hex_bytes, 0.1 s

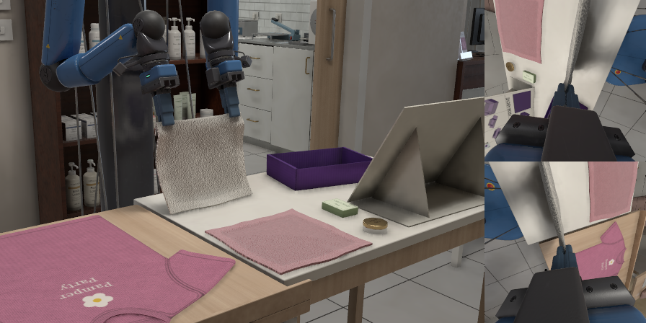R -171 284 1405, 20 94 -27, 57 -34 -75, 4. L -19 283 1522, 21 94 -28, -56 35 75, 6. Base. Camera 1272, 0 26 97, 100 -2 0

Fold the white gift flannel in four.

8057DF7CF7D08097FCFFF7F28207C18297FD7FFECA800800800
